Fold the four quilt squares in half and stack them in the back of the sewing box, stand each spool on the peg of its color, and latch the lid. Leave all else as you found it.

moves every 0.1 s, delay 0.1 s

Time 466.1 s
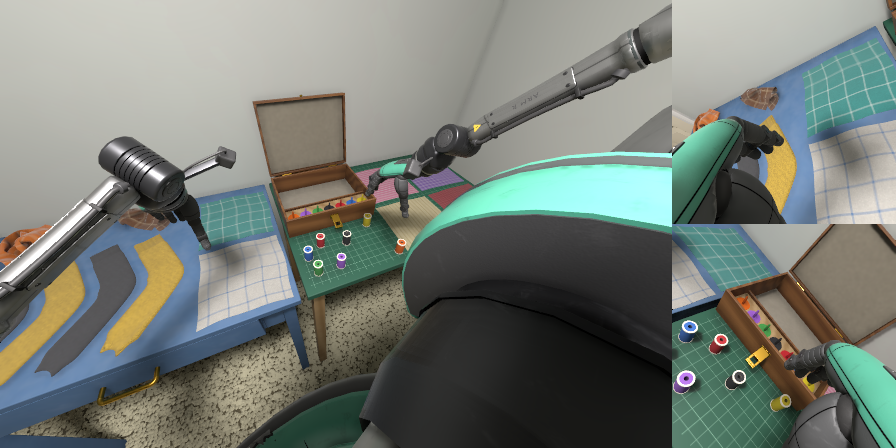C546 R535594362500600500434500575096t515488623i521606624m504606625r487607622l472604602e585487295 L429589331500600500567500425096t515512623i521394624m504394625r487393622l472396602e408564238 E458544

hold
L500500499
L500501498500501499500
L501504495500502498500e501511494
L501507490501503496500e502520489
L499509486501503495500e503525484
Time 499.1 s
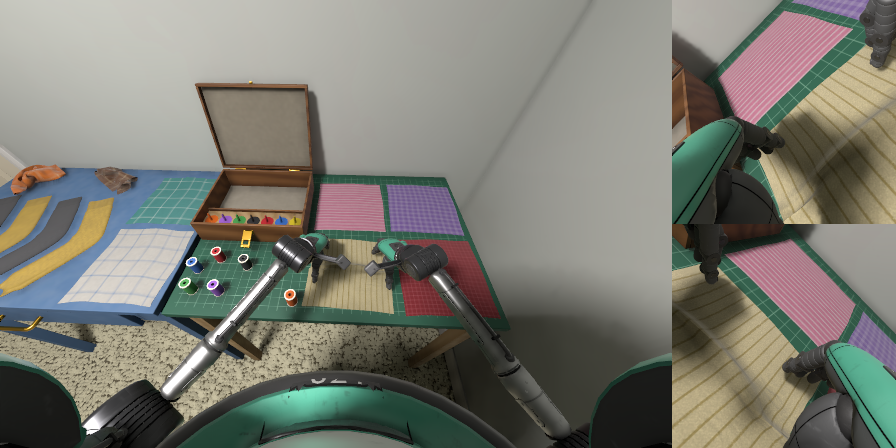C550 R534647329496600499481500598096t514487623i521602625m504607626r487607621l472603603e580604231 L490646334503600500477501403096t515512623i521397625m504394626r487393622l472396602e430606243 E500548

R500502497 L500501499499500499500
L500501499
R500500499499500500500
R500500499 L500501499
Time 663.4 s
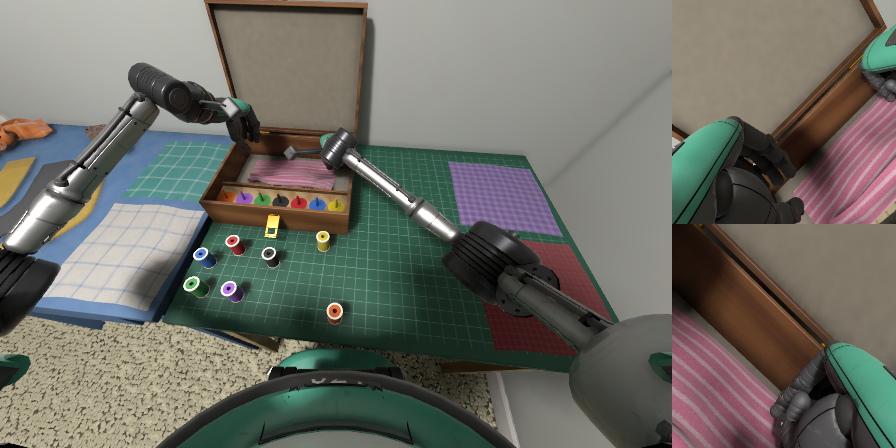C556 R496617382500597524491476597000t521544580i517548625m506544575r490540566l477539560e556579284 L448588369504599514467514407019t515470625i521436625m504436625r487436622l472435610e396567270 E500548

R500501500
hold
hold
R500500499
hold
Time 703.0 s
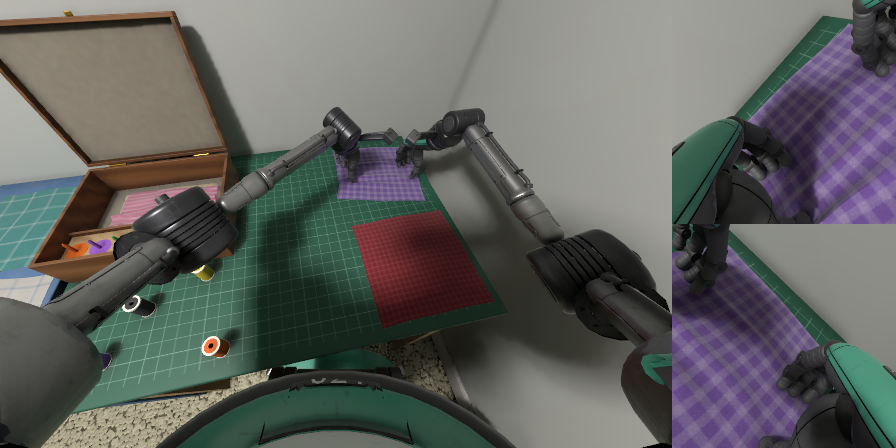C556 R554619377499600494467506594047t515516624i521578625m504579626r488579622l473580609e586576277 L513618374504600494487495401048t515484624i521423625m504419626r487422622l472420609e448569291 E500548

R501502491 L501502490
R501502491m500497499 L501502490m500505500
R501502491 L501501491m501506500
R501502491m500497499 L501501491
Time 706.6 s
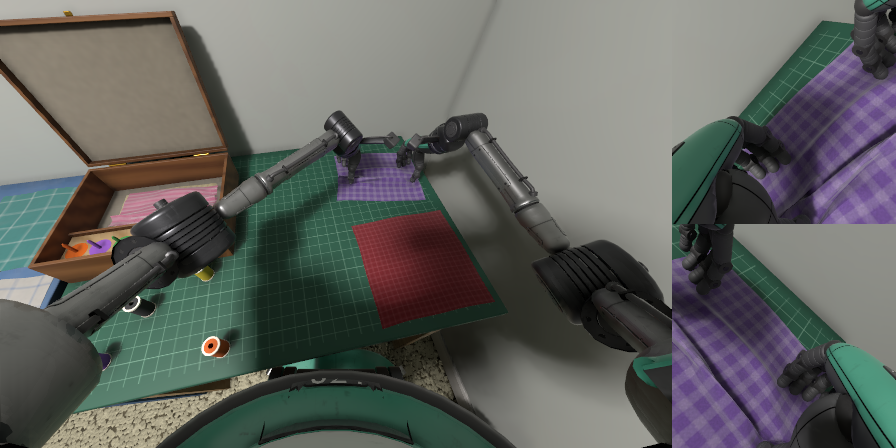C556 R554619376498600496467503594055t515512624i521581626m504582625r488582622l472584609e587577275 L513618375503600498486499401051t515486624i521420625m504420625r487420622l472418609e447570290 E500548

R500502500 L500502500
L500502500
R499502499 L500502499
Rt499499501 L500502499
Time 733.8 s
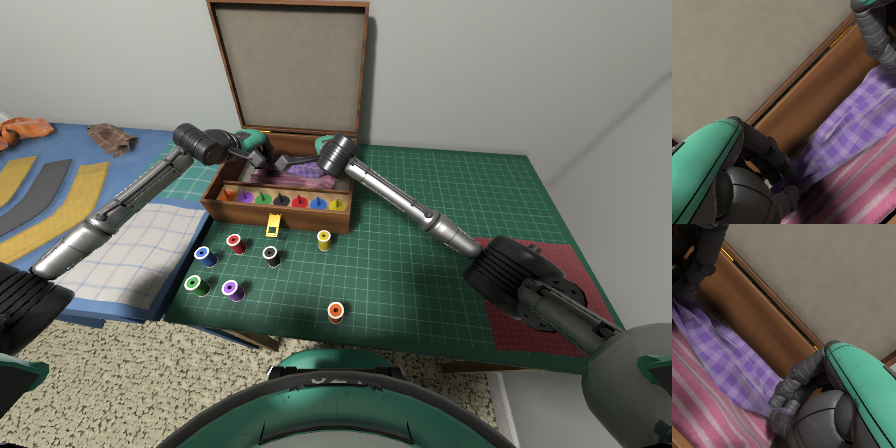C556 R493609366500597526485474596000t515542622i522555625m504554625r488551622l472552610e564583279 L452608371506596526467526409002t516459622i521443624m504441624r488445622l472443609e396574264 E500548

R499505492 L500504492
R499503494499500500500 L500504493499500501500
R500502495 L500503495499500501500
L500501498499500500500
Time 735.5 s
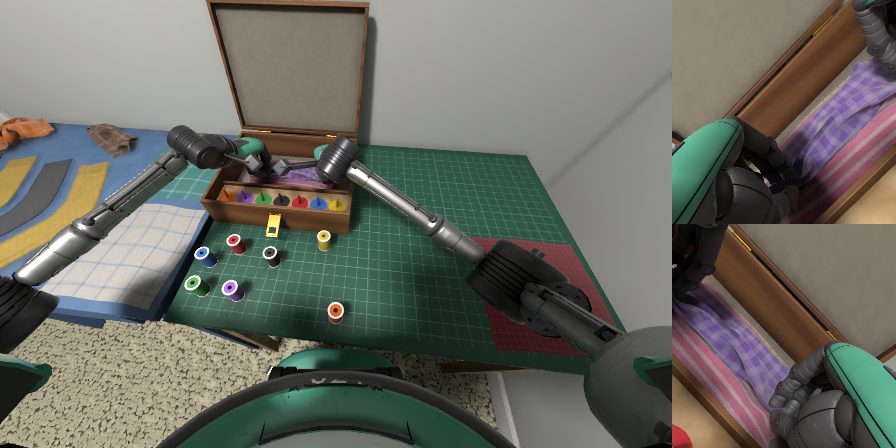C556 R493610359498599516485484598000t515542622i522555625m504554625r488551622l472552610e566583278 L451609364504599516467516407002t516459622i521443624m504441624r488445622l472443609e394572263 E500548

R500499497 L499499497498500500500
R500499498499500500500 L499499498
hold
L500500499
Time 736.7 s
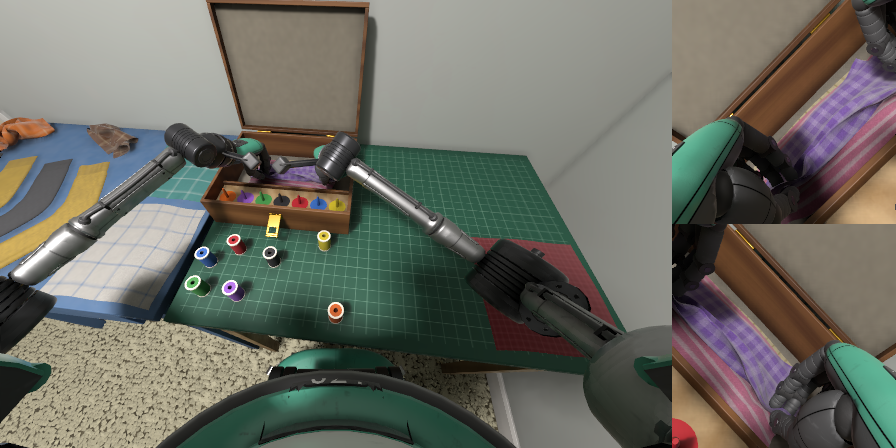C556 R493610358498599514485486598006t515538624i521558625m504560625r487558622l472558610e565583278 L451609363504599513467514407012t515465623i521438625m504437625r488440622l472437610e394572263 E500548

R500501501499500500500r501508499 L501501502r500491500l500492500
R500501502t500494500r500506499l501508500 L501501502m500497500l500494500
R500501502m500501500r500504500 L501501502r500496500
R500501502 L501501502499500500500
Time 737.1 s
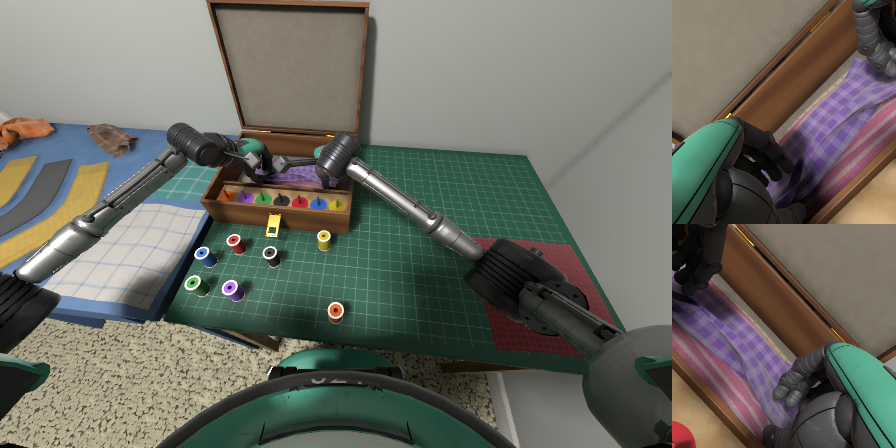C556 R493610359498599513485487598025t515527624i521567626m504567626r487567621l473570610e565583279 L452610364504599513467514407030t515476624i521431625m504431625r488431622l473428610e394572264 E500548

R500501502 L500500502
R500501502499500500500 L500501502
L500501502500499501500
R500501501 L500501501
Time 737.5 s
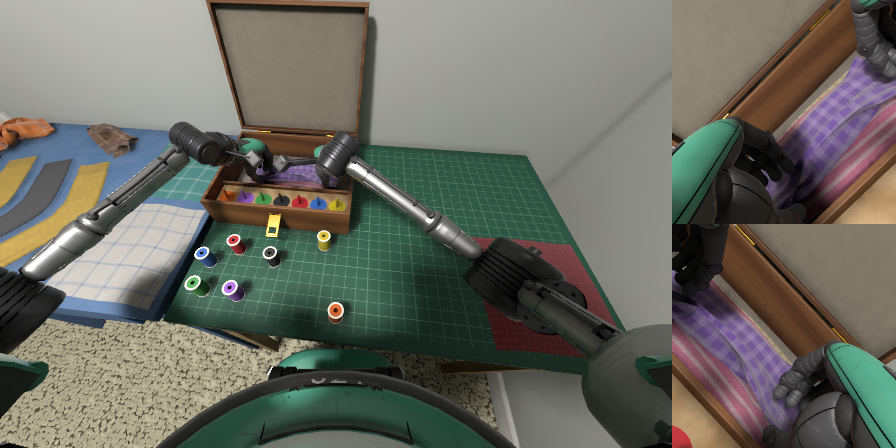C556 R493611360498599512485488598025t515526624i521567626m504567626r487568622l473570610e564583279 L452610365504599512467513406030t515476624i521431625m504431625r487430622l473428610e395572265 E500548

L501500501499500500500
R500500501
L500500500
hold
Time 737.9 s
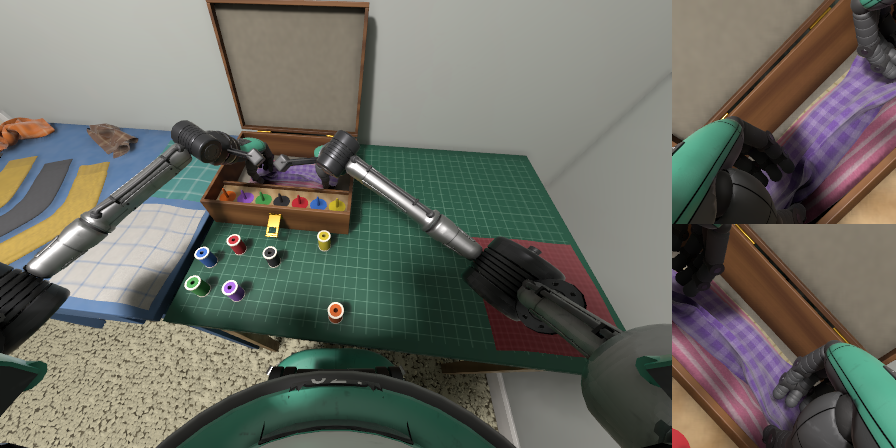C556 R493611360498599512485488598025t515526624i521567626m504567626r487568622l473570610e564583279 L452610365504599511467512406030t515476624i521431625m504431625r487430622l473428610e396572265 E500548

hold
hold
R500498499 L500498500
R500496500 L500495500
R500493500 L500492500501500500500
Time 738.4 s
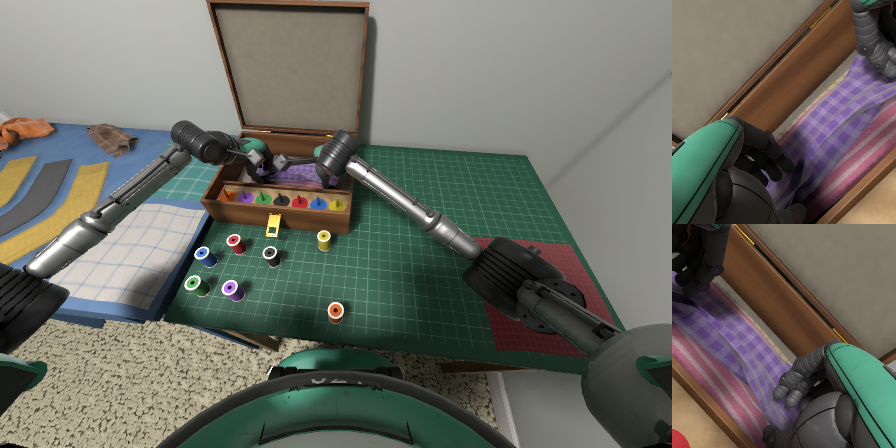C556 R493610360498599512485488598025t515526624i521567626m504567626r487568622l473570610e564583279 L452610365504599511467512406030t515476624i521431625m504431625r487430622l473428610e396572265 E500548

R500491499 L500491500
R500489499 L500489499
R501488500 L500488499
R501487501 L500487500
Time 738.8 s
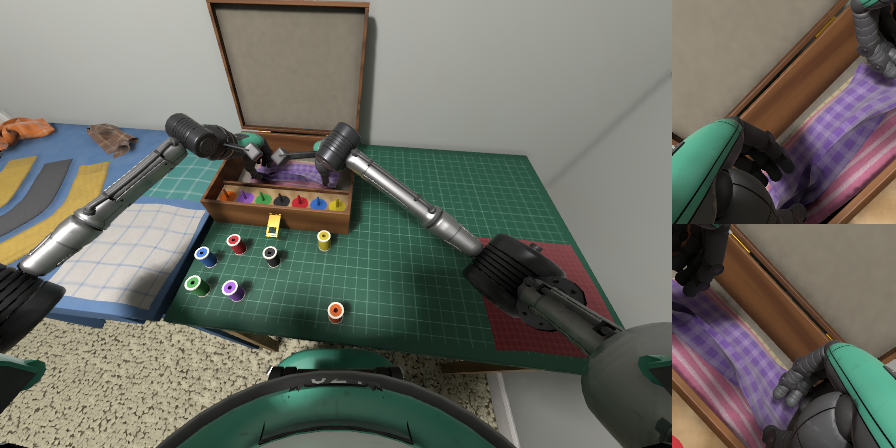C556 R493606360498599512485488598025t515526624i521567626m504567626r487568622l473570610e564582280 L452605365504599512467513406030t515476624i521431625m504431625r487430622l473428610e395571266 E500548

R501487501 L500488500
R500488501 L500488501
R500488502 L500488503
R500488503 L501488504
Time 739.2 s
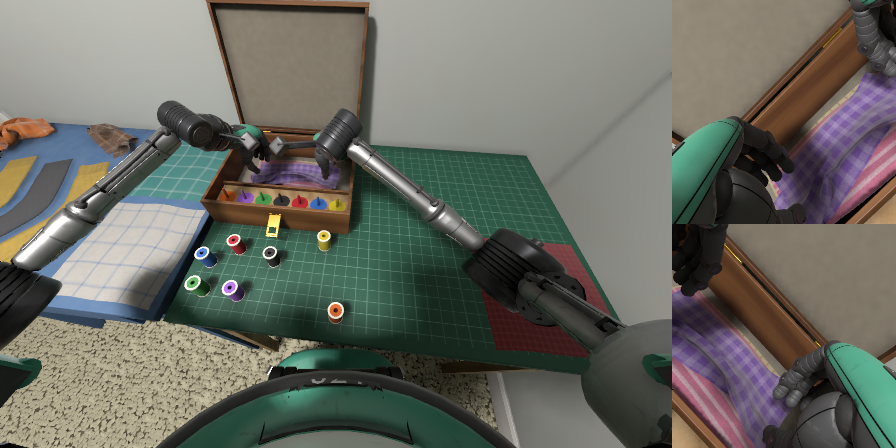C556 R493601360498599512485488598025t515526624i521567626m504567626r487568622l473570610e564580281 L452601365504599512467513406030t515476624i521431625m504431625r487430622l473428610e395570266 E500548

R500489505 L501489504
R501490505 L501490505
R501491504 L500490505
R500493503 L500493504
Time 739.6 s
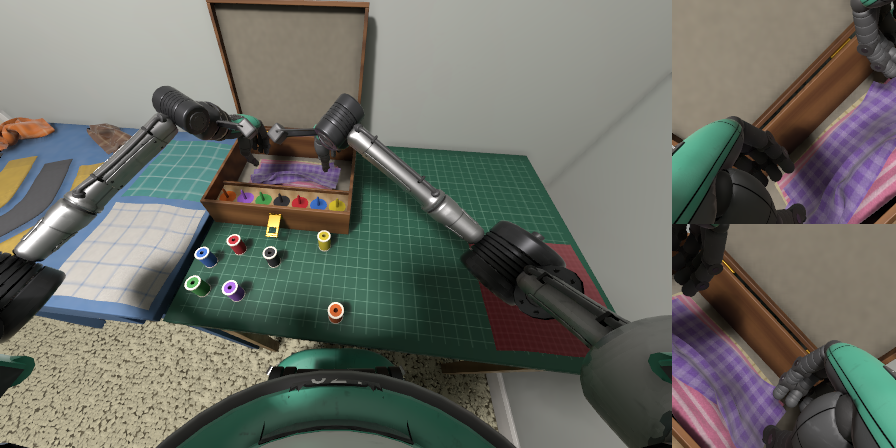C556 R493596362498599512485488598025t515526624i521567626m504567626r488568622l473570610e563578284 L452596368504599512467512406030t515476624i521431625m504431625r487430622l473428610e396568269 E500548

R500495502 L501495503
R500497501
L500499500
R500500500
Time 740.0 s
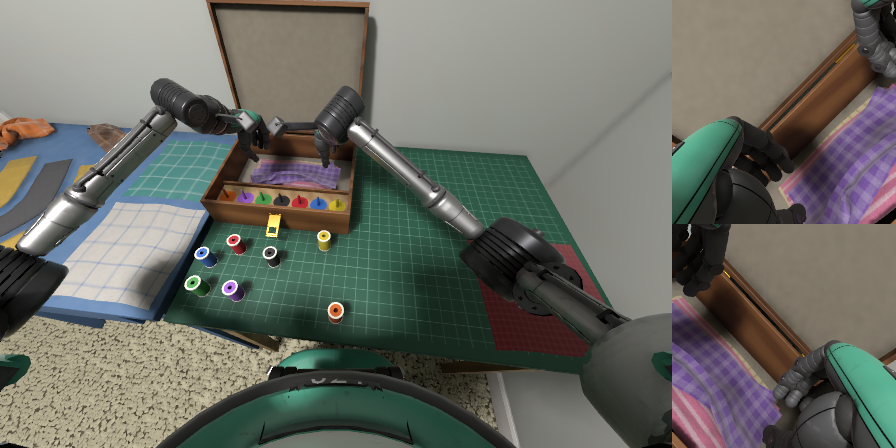C556 R493595363498599512485488598025t515526624i521567626m504567626r488568622l473570610e562577284 L452594368504599512467512406030t515476624i521431625m504431625r487430622l473428610e397568270 E500548

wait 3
R504498499t500495500i500505500m500505500r500505500l500504500 L503500500t500503500i500497500m500497500r500497500l500497500
R508495499t500490500i500510500m500510500r500510500l500510500 L507500501499499500500
R513492499499499500500t500485500i500515500m500515500r500515500l500513500 L512500501498498500500
R518490498t500483500i500517500m500517500r500517500l500514500e515496501 L515500502497498500500
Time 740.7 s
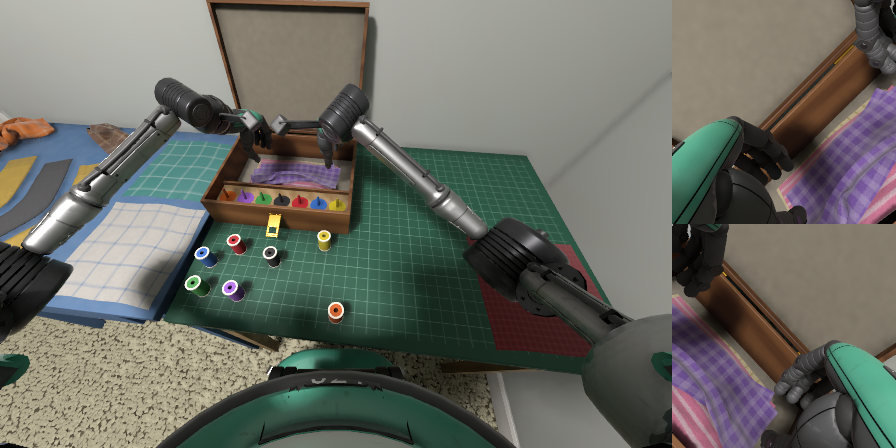C556 R496593363498599512484488598044t515517624i521577626m504577626r487577622l473580610e565577284 L455595369504599510469511406035t515478624i521428625m504428625r487427622l473425610e399568272 E500548

R522488497499499500500t500487500m500513500 L517501503496498500500
R523488495499499500500 L518502503496497500500
R523488493499499499500l500503499 L517503502496497500500
R523490492499498499500 L515503502496497500500
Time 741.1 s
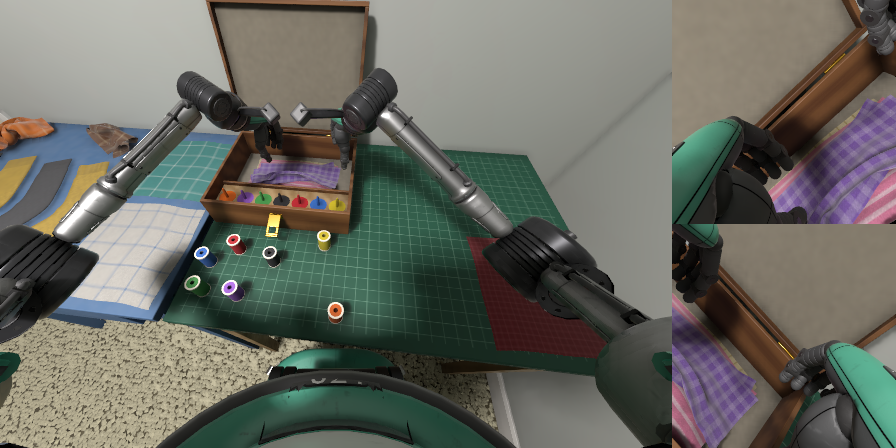C556 R506588361499599511483489598069t515505624i521588626m504589626r487589622l473588609e573576283 L462595370503600505472505404035t515479624i521428625m504428625r487427622l473425610e405569277 E500548

R522491491498498500500 L512504502496497501500
R520492490 L510504502497498501500
R520493487499498500500 L509506502497499500500
R519494485499497499500 L508508501497499500500
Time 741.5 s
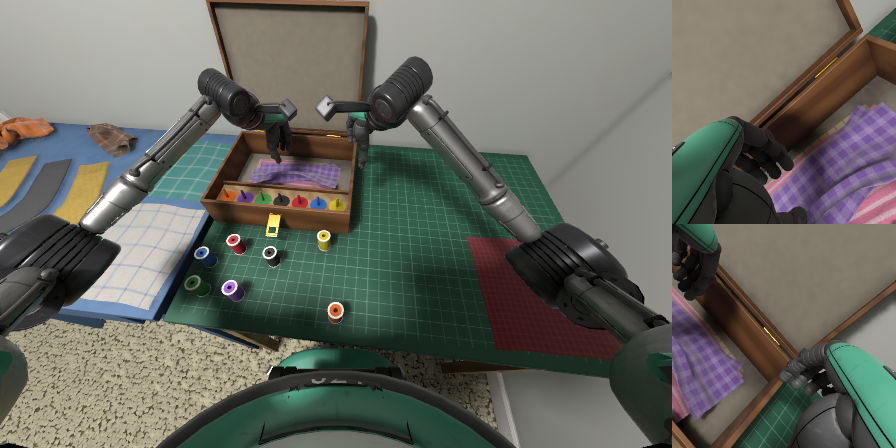C556 R514585357498600509481491598070t515504624i521589626m504590626r487589622l472591609e578576281 L466597370502600500475500403036t515479624i521428625m504428625r487427622l473425610e409569280 E500548

R519494483499496499500 L507509501498499500500
R519495481499496500500 L506509501498499500500
R519495480499497500500 L506511501498500500500e504499503
R518496479499497500500 L505511501498500500500
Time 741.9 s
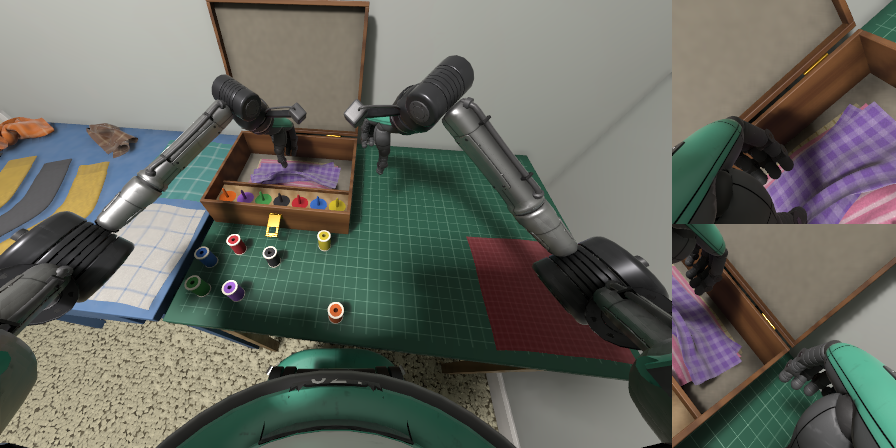C556 R523582348498600508475492596070t515504624i521589626m504590626r487589622l472591609e589577274 L470602371502600495476496403036t515479624i521428625m504428625r487427622l473425610e413569282 E500548

R517498479499496499500 L502510501498499500500
R516499479499496499500 L501510500
R516499479499497500500 L500510500499500500500
R516499479500496500500e522495481 L501509500
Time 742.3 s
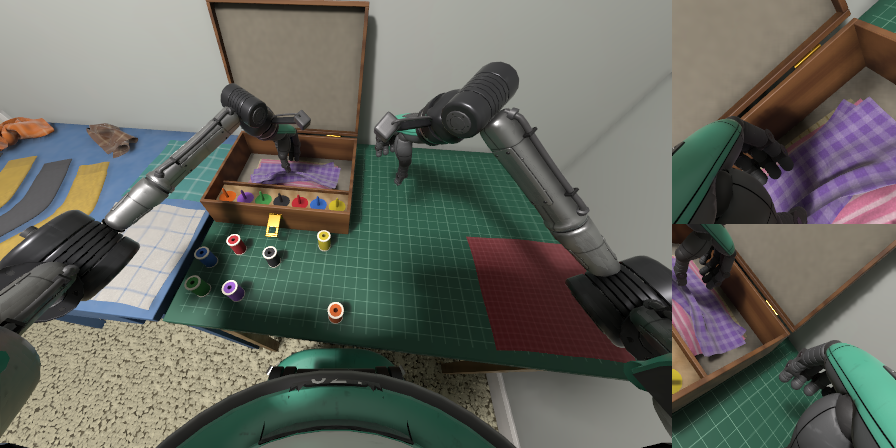C556 R530582340498600508470492595070t515504624i521589626m504590626r487589622l472591609e596577268 L470606371502600493477494403036t515479624i521428625m504428625r487427622l473425610e414570282 E500548

R516500479500496500500 L501508500
R516500479499496500500 L500509499
R513500480499496499500 L499508499
R511499482500497499500 L499507500
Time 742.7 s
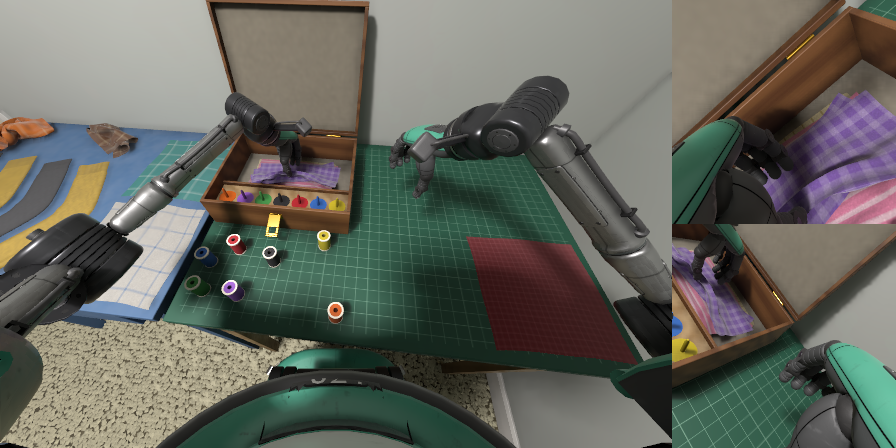C556 R537582329498600507464493593070t515504624i521589626m504590626r487589622l472591609e607574257 L471610371502600493477493403036t515479624i521428625m504428625r487427622l473425610e414571281 E500548

R508499487500498500500 L500505500
R505500491499498500500 L500503500
R503500495 L500501500
R501500499500500500500
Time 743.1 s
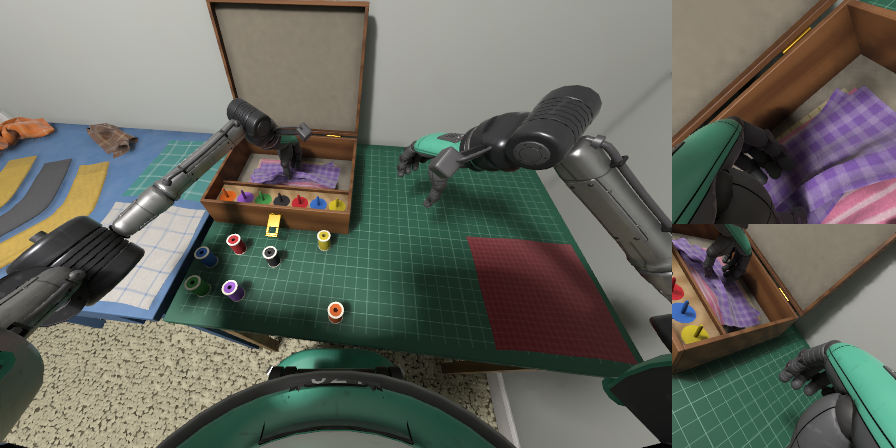C556 R540582325498600507461493592070t515504624i521589626m504590626r487589622l472591609e611572253 L470612371502600493477494403036t515479624i521428625m504428625r487427622l473425610e414572281 E500548

hold
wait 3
L500500500
L500501500
L500502500
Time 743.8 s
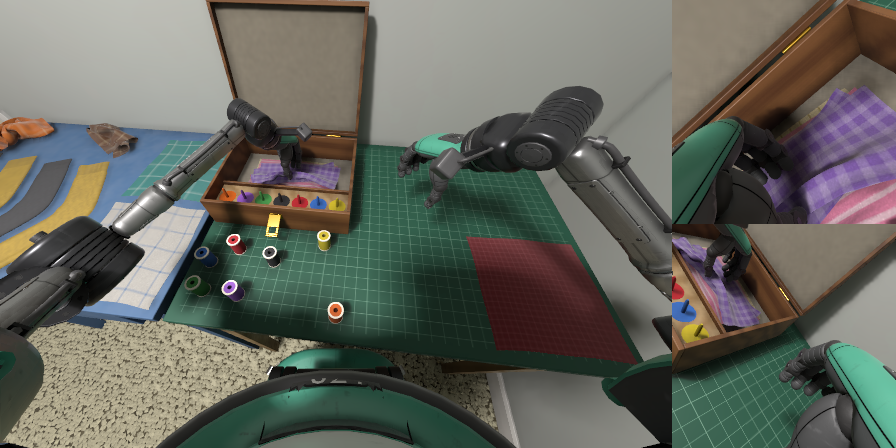C556 R540582325498600507461493592070t515504624i521589626m504590626r487589622l472591609e611572253 L471612371502600493477494403036t515479624i521428625m504428625r487427622l473425610e414572281 E500548

hold
L500501499
L500501499
L500501500
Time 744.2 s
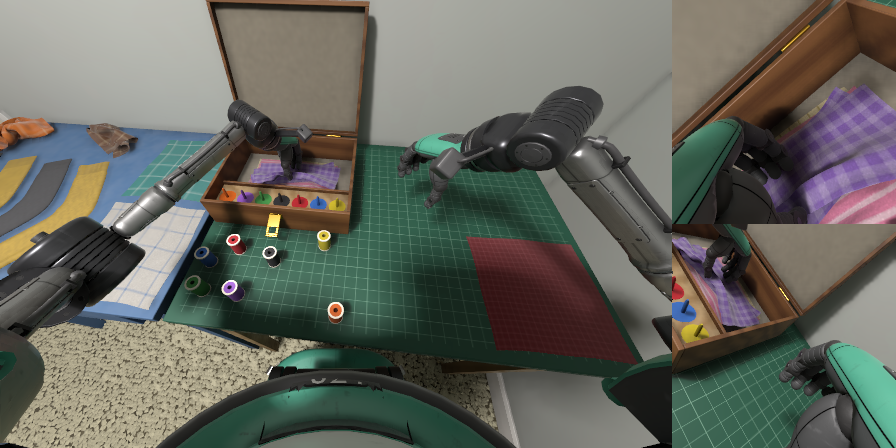C556 R540582325498600507461493592070t515504624i521589626m504590626r487589622l472591609e611572253 L471613371502600493477494403036t515479624i521428625m504428625r487427622l473425610e414572281 E500548

L500501500
L500501500
L500501500
L500501500
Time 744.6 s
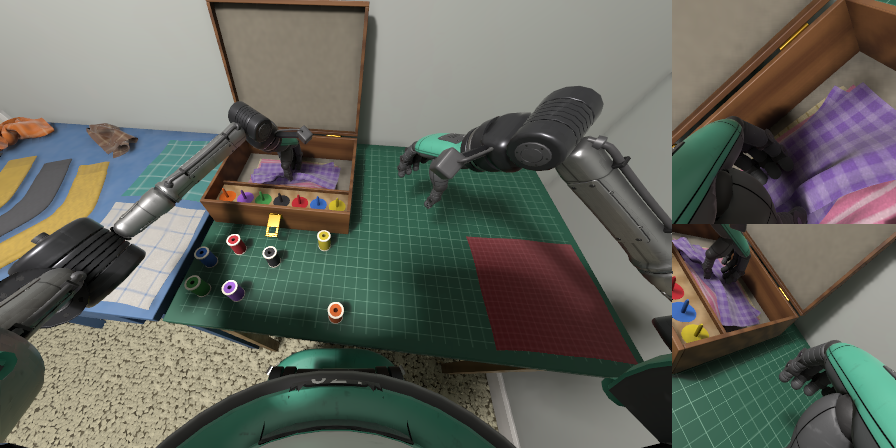C556 R539582325498600507461493592070t515504624i521589626m504590626r487589622l472591609e611572253 L471614371502600493477494403036t515479624i521428625m504428625r487427622l473425610e415572281 E500548

L500502499
hold
L500501500
L500501500
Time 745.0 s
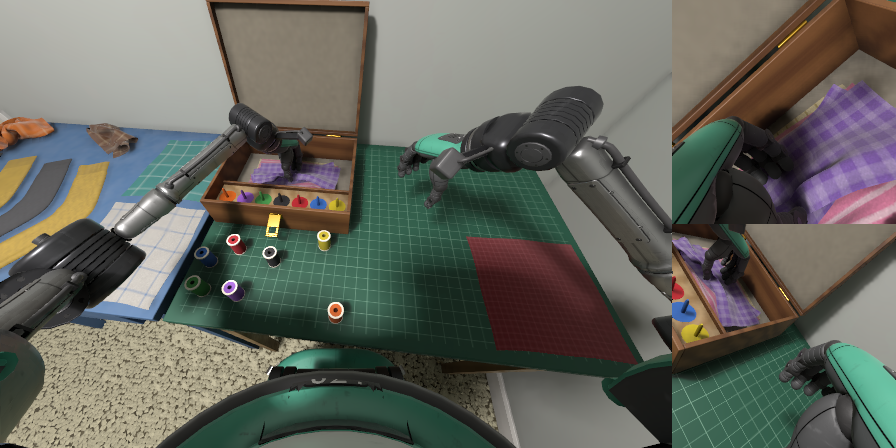C556 R540582325498600507461493592070t515504624i521589626m504590626r487589622l472591609e611572253 L471614371502600493477494403036t515479624i521428625m504428625r487427622l473425610e415573281 E500548

L500501500
L500501500
L500502499
hold
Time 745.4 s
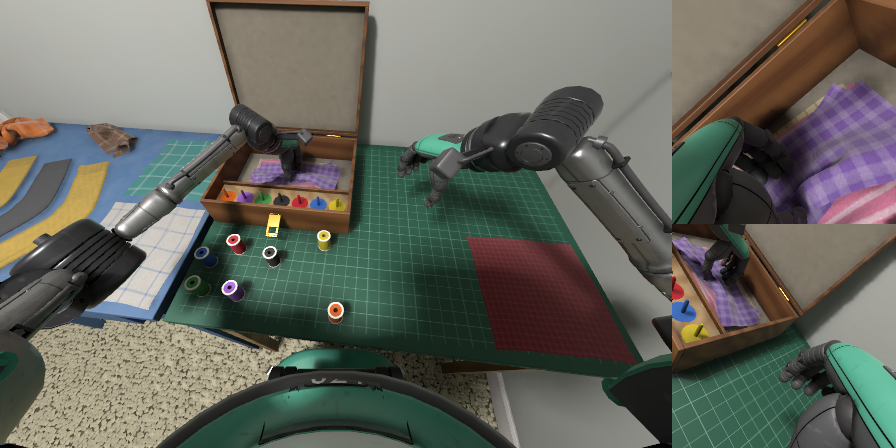C556 R540582325498600507461493592070t515504624i521589626m504590626r487589622l472591609e611572253 L471615371502600493477494403036t515479624i521428625m504428625r487427622l473425610e415573281 E500548

L499501500
hold
L500500500
hold
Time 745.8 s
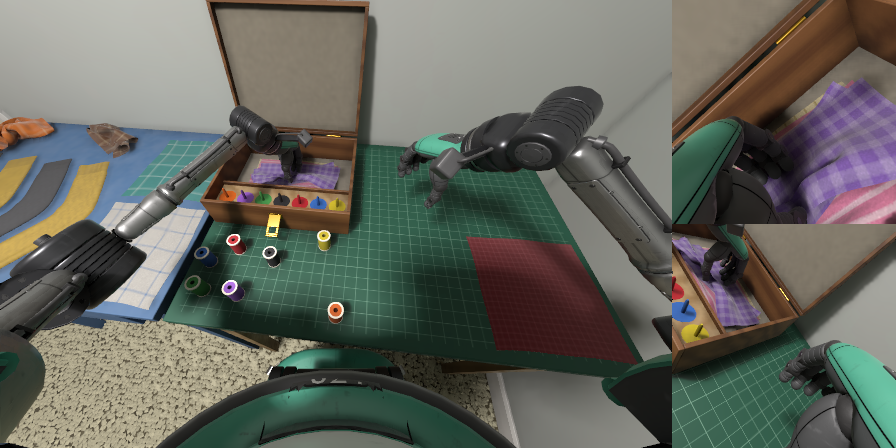C556 R540582325498600507461493592070t515504624i521589626m504590626r487589622l472591609e611572253 L471615371502600493477494403036t515479624i521428625m504428625r487427622l473425610e415573281 E500548

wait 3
L500501500
hold
L500502499
hold
hold
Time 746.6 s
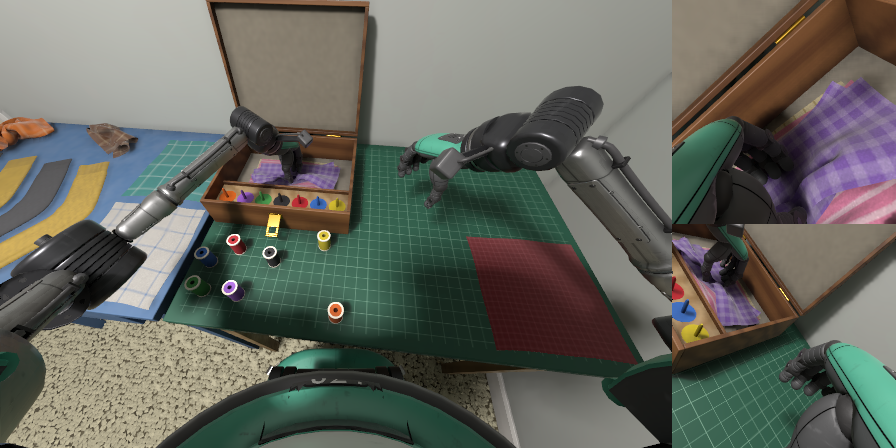C556 R540582325498600507461493592070t515504624i521589626m504590626r487589622l472591609e611572253 L471616371502600493477494403035t515479624i521428625m504428625r487427622l473425610e415573280 E500548

L500501500
Li500499500
hold
L500502500m500499500
Li499499500
L500501499m500499501
hold
Lm500499501
hold
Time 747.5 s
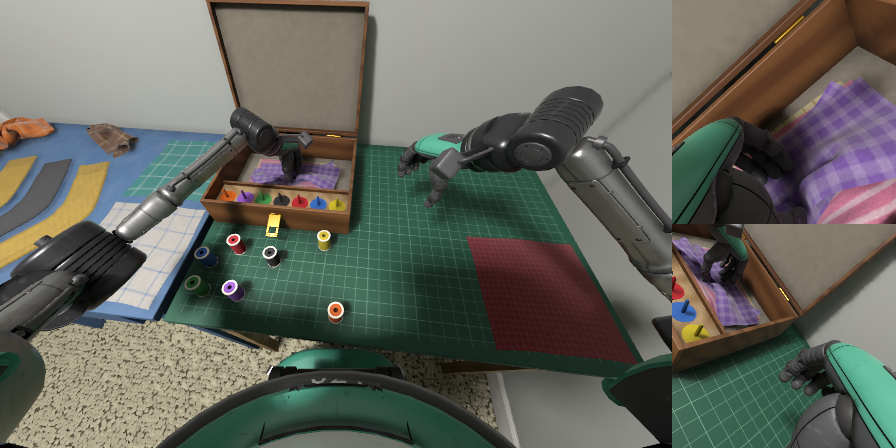C556 R540582325498600507461493592070t515504624i521589626m504590626r487589622l472591609e611572253 L471616371502600493477494403036t515479624i520427625m504428625r487427622l473425610e415573280 E500548

hold
L500501501t500505501i501494501m500493501r500495500l500495500
Lt500511500i501487500m500486500r500489500l500490500
L500501502t500515500i501479499m501478499r500486500l500488500
L500502503t500513500i500480498m501478499r500487500l501491499
L500501503i500486499m500482499
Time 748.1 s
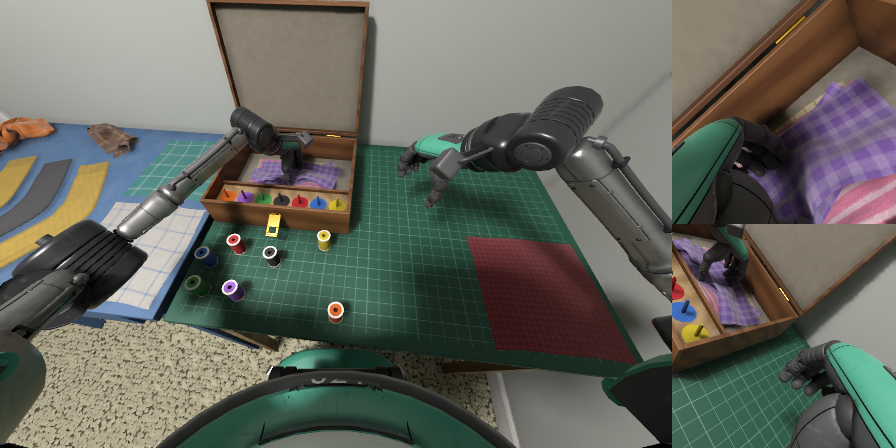C556 R540582325498600507461493592070t515504624i521589626m504590626r487589622l472591609e611572253 L471616371502600493477494403069t515493624i521408625m505410624r487413622l473412609e415573281 E500548

L501501503i500500501r500497500l500496499
L501501503i500506501
L500500503t501495500i500505501m500500501r500501500l499499500
L500501503t501486500i500507501m500506502
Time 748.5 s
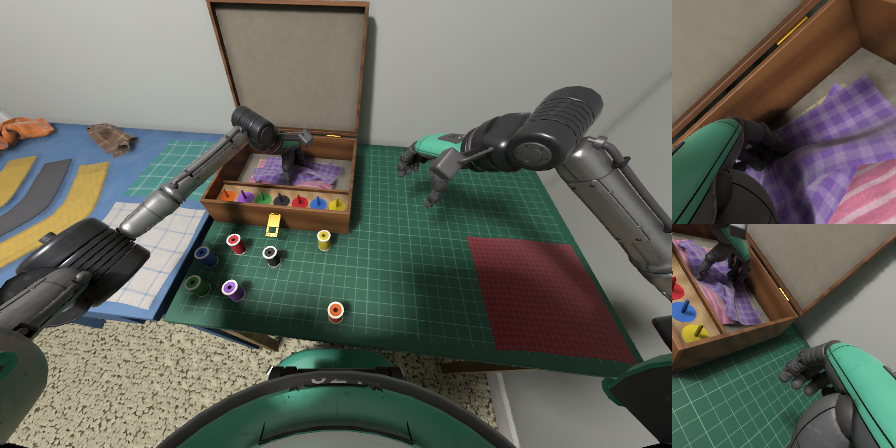C556 R539582325498600507461493592070t515504624i521589626m504590626r487589622l472591609e611572253 L471616373502600493477494403076t515495625i521407625m504401624r487410622l472408608e416573282 E500548

Lt501478499i499511501m500509502
L500501502t501480498i499511500m499509501r500502500l500502500
L500501502t500490499m499509500r500505500l500505501
L500501502t500498499i500505499m500510499r500509500l500508500
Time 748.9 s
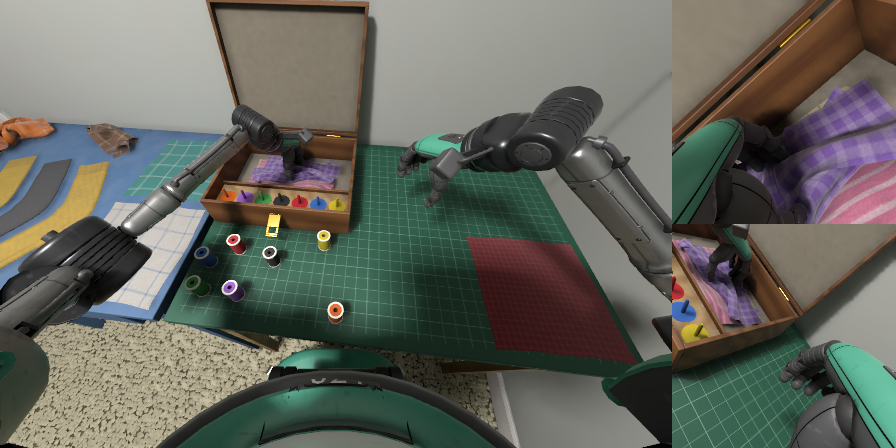C556 R539582325498600507461493592070t515504624i521589626m504590626r487589622l472591609e611572253 L471616374502600494477494403044t516473623i520419626m504410625r487412622l472412609e417573282 E500548

Li500504499m500509500r500510500l500509500
Lt500503500r500508500l500507500
Lm500504500r500506500l500504500
Lt499503501l500503500
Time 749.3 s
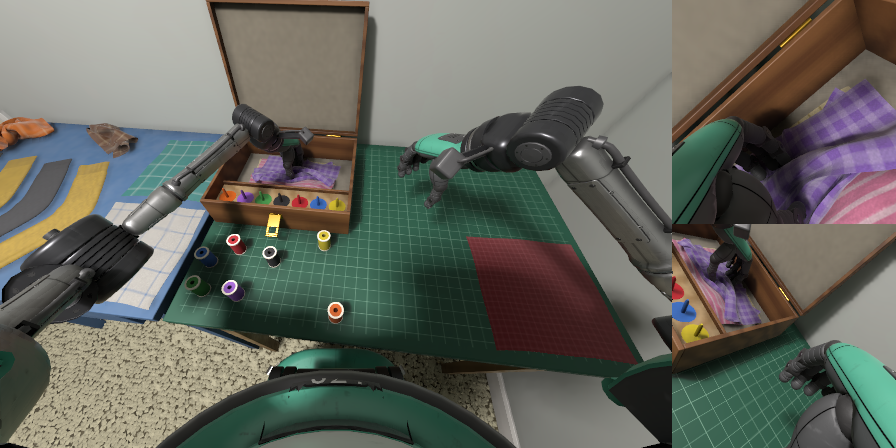C556 R540582325498600507461493592070t515504624i521589626m504590626r487589622l472591609e611572253 L471616374502600493477494403040t516476623i520422625m504418625r487423622l472421609e417572282 E500548

Lm500502500
Lt500502501
Lr500501500
Lt500501500l500501500
hold
hold
L500501500
hold
hold
Lt500501500
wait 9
Li501499500
Lt500507501i501494501m500496501r500494500l501496500
Lt500516501i500487501m500490501r500485500l501488500
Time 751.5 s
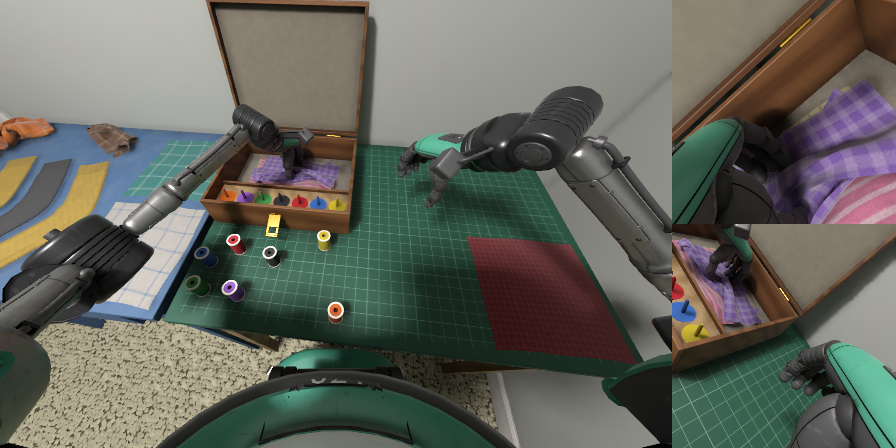C556 R540582325498600507461493592070t515504624i521589626m504590626r487589622l472591609e611572253 L471616374502600493477494403044t515480624i521422625m504419625r488425622l472424609e417572282 E500548

Lt500520500i500485500m500487500r500484500l500482498
Li500487499m500487500r500486499
Li500492499m500489500
Li500498500m500492500r500496500l500498499
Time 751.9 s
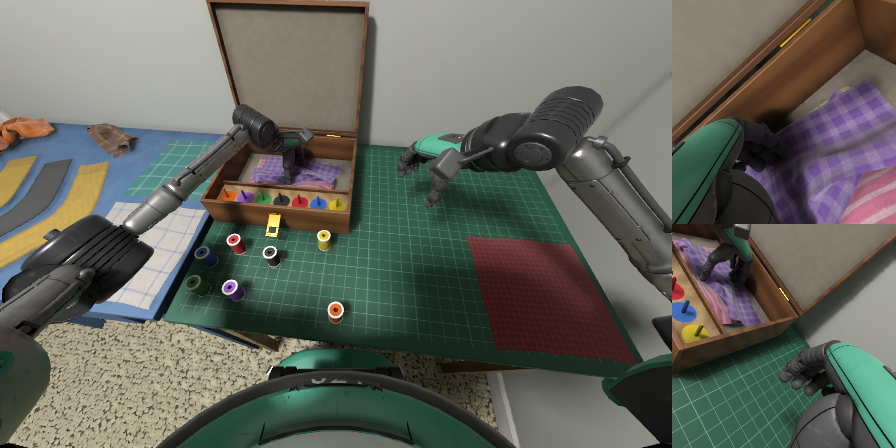C556 R540582325498600507461493592070t515504624i521589626m504590626r487589622l472591609e611572253 L471616374502600493477494403075t515498625i521407625m504410625r487409622l472406608e417573282 E500548

Li500501500m500493500
hold
hold
L500501500
Lm499497501
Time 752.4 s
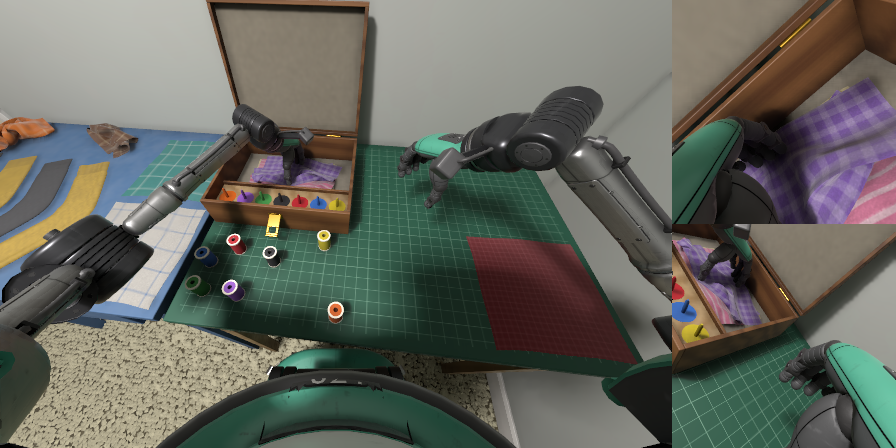C556 R540582325498600507461493592070t515504624i521589626m504590626r487589622l472591609e611572253 L471616374502600493477494403081t515501624i521406625m504404625r487405622l473407608e417573282 E500548

Lm499498501
hold
L500500501
Lm500499500
L499501500
hold
Lm500500501
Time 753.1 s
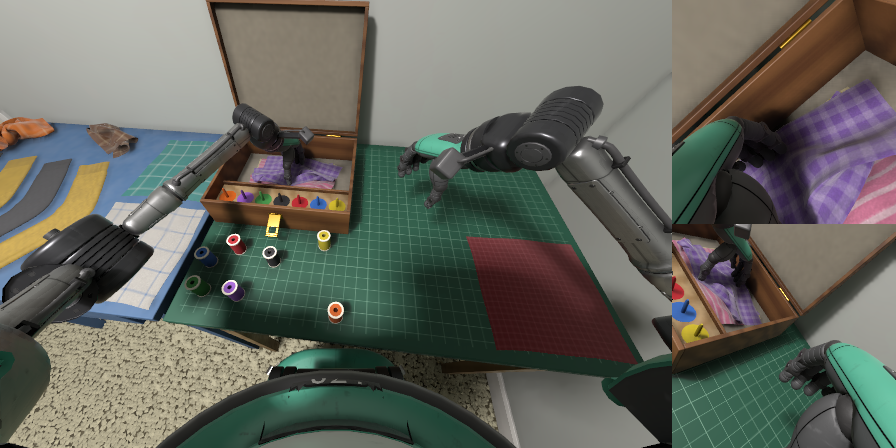C556 R539582325498600507461493592070t515504624i521589626m504590626r487589622l472591609e611572253 L471616374502600493477494403081t515501624i521406625m504404625r487405622l473407608e417573282 E500548

hold
Lm500501501
L500501500
Lm500502500
L500499500500500500500
L500497500
L499494500m500502500
L500490500m500501500
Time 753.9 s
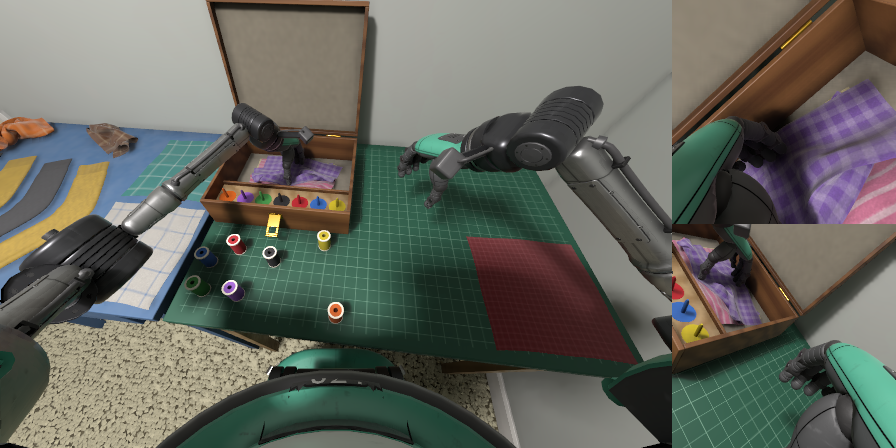C556 R540582325498600507461493592070t515504624i521589626m504590626r487589622l472591609e611572252 L471615374502600494477494403080t515501624i521406625m504406626r487405622l473407608e417572282 E500548

L500487500
L500484500
L500483499501500501500
L500483499
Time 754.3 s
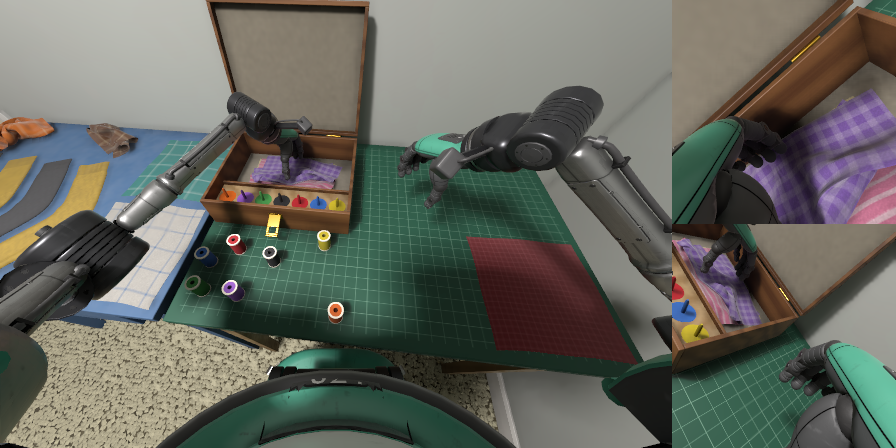C556 R540582325498600507461493592070t515504624i521589626m504590626r487589622l472591609e611572253 L471608374502600494477495403080t515501624i521406625m504406626r487405622l473407608e416570283 E500548

L499483499501500500500
L498483498502500499500
L496483496
L495483496501500500500
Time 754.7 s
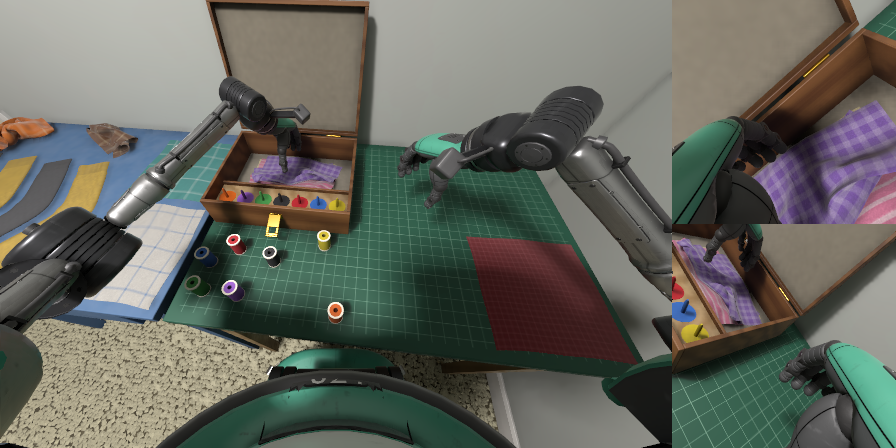C556 R540582325498600507461493592070t515504624i521589626m504590626r487589622l472591609e611572253 L470601373502600496477497403080t515501624i521406625m504406626r487405622l473407608e414569283 E500548

L496484496502500500500
L496486495
L495488496501500500500
L497490497501500500500
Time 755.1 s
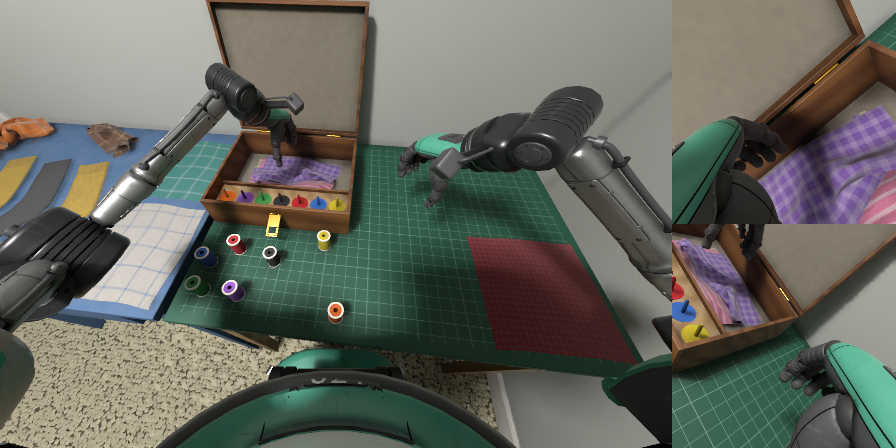C556 R540582325498600507461493592070t515504624i521589626m504590626r487589622l472591609e611572253 L468595371502600499477499403080t515501624i521406625m504406626r487405622l473407608e412568282 E500548

L498494498
hold
hold
hold
hold
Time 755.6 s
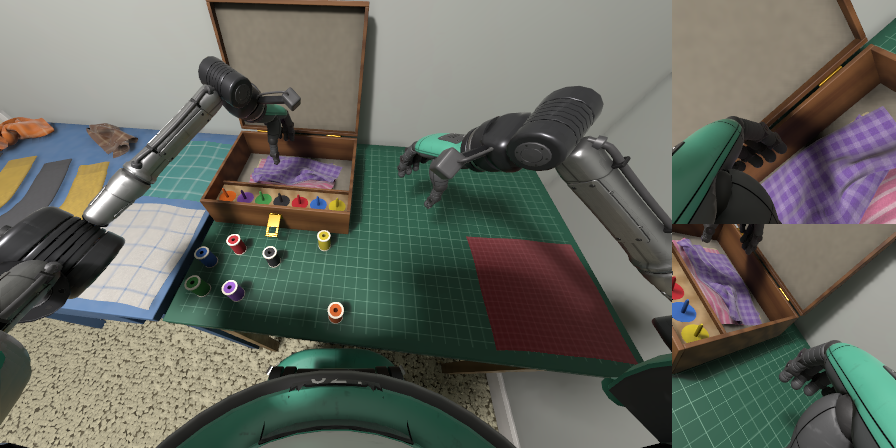C556 R540582325498600507461493592070t515504624i521589626m504590626r487589622l472591609e611572253 L467593371502600499477500403080t515501624i521406625m504406626r487405622l473407608e410568282 E500548

Lt501499500i500499500m500499500
Lt521491501i501489497m500494500r500499500
Lt548462493i502477493m500476498r499489498l498495498
Lt555436475i504460479m500461492r497470491l495487494
Lt531420458i504468480m500456483r496461484l490475483
Lt498431456i503480484m500466479r497468483l490478483
